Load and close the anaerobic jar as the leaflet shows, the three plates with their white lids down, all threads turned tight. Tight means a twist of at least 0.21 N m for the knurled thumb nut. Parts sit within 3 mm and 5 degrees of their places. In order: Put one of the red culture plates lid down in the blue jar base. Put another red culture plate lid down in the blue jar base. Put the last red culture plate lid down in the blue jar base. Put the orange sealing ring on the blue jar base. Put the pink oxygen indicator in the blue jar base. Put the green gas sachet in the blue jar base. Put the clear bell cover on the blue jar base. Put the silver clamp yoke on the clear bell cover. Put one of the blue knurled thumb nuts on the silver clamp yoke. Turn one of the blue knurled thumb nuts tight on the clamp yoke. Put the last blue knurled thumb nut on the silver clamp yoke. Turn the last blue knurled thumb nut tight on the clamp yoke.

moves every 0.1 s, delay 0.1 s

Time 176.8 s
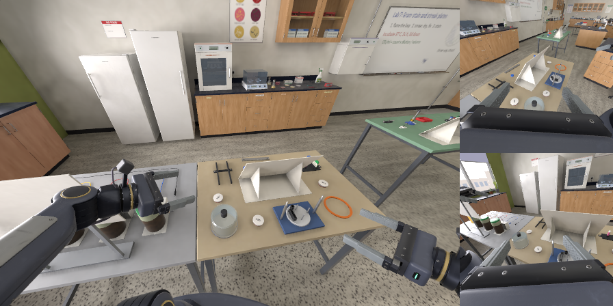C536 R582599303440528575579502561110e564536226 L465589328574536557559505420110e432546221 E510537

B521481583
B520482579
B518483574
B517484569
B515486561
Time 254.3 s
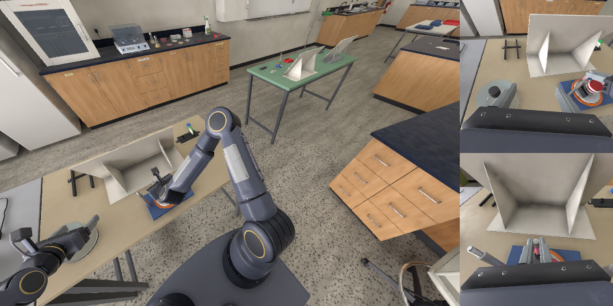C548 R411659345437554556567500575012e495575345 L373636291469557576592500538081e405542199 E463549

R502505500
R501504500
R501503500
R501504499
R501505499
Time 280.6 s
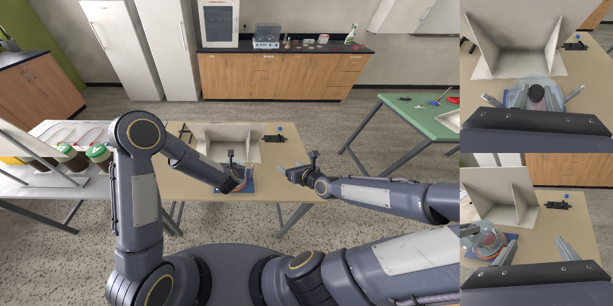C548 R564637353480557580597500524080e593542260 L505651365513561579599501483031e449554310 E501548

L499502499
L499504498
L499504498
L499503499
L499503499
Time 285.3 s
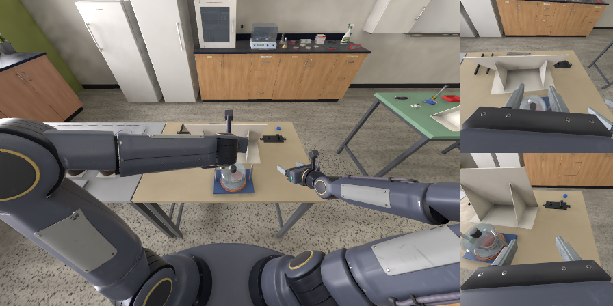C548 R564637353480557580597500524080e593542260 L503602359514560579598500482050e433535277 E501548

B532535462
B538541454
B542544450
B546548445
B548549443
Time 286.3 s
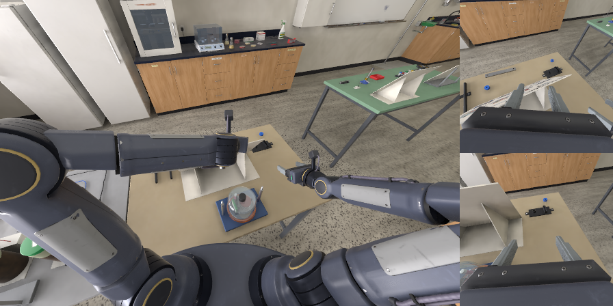C548 R564637353480557580597500524080e595542259 L504603359514560579598500482050e435535274 E501548

B531533463
B525527470
B518520479
B509510489
hold
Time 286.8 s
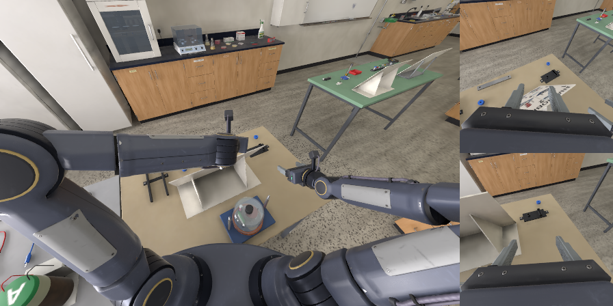C548 R564637353480557580597500524080e594542259 L504603359514560579598500482050e434535276 E501548

hold
hold
hold
hold
hold
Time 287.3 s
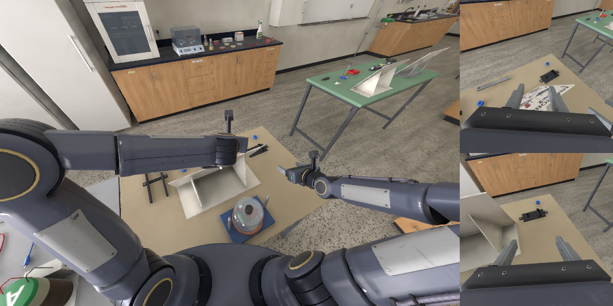C548 R564637353480557580597500524080e593542260 L504603359514560579598500482050e433535278 E501548

hold
L494504503500502500500
L487511509499505501500
L476521517497510502500
L468528523496514503503
L462533527496515503500
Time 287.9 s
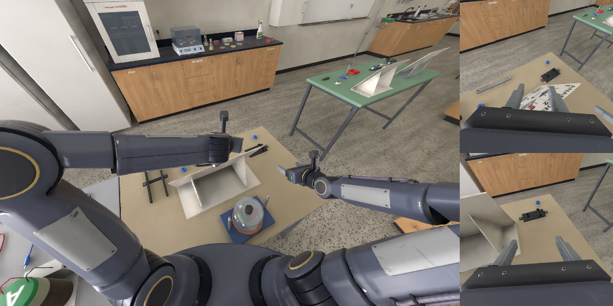C548 R564637353480557580597500524080e593542260 L499607363519562576597501475050e430536278 E501548

L462534528496516503500
L464533527496515503500
L467530524497514503504
L467530523497514503500
L466530524497515503500
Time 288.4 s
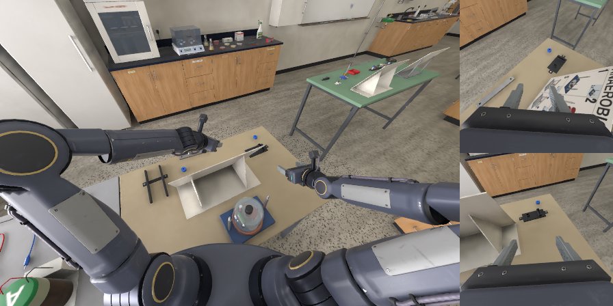C548 R564637353480557580597500524080e593542260 L481624377534568564587504450054e419543287 E501548

L463531526496516503500
L462532527496516503500
L461533527496516504500
L461535527496516504500
L462534527497516504503
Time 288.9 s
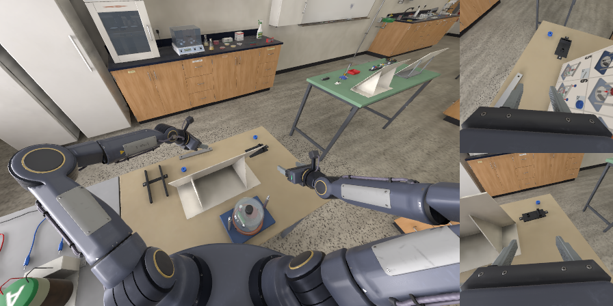C548 R564637353480557580597500524080e593542260 L463641391546575548570503429054e394573301 E501548

L461536528497517504500
L463535527497516504500
L467537527496515503500
L475538524497513503503
L487536517498509502500
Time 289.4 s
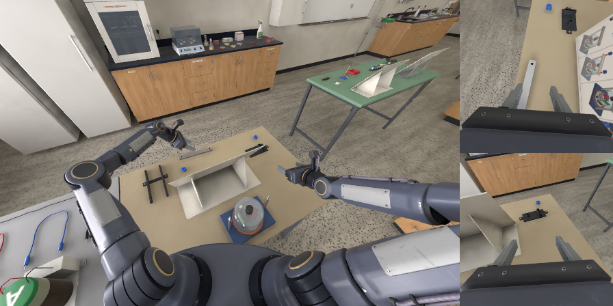C548 R564637353480557580597500524080e593542259 L444659406553580529547501412057e393602314 E501548

L496526510499504502500
L500514505
L501505502
hold
hold
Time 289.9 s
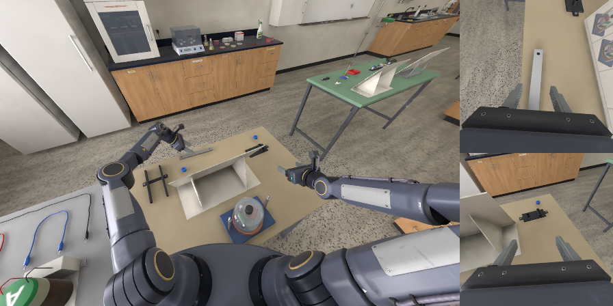C548 R564637353480557580597500524080e593542259 L440672411553582522539499408057e401612321 E501548

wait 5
L501498499
hold
hold
hold
L504504501500501500500
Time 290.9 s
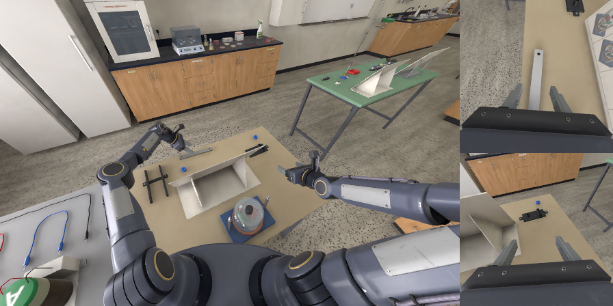C548 R564637353480557580597500524080e593542259 L440671411553582522539500408057e401612321 E501548

L509509502
L514516504500501500500
L514519505501501500500
L511519504
L506516501
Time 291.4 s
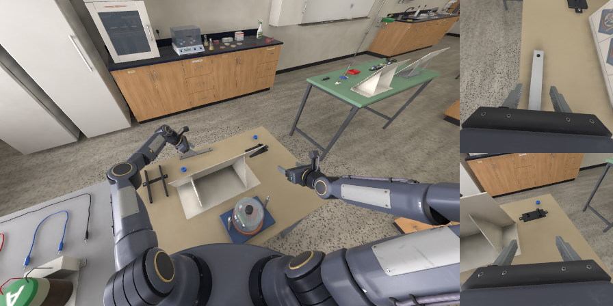C548 R564637353480557580597500524080e593542259 L446678414553582522538500407057e405616323 E501548

L503511500
L500506499
L500502499
hold
L500499499500501500500
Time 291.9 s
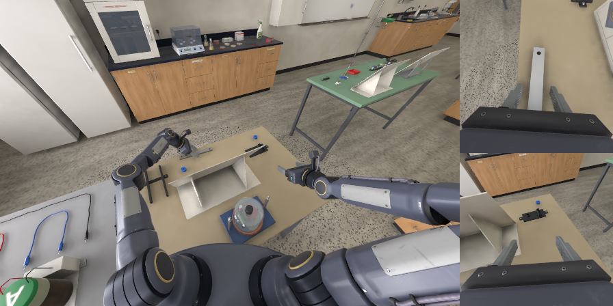C548 R564637353480557580597500524080e593542259 L447683414553582522538500407057e407620324 E501548

L500499499500501500460
L501499499500500500460
L500499499500500500460
hold
L500499499500500500466
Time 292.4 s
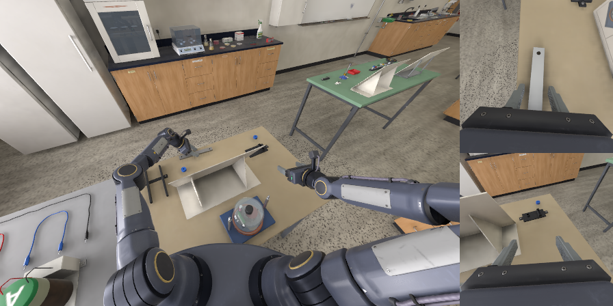C548 R564637353480557580597500524080e593542259 L447683414553582521537500407041e407620325 E501548

hold
hold
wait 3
L500493498
L501484497
L504470493
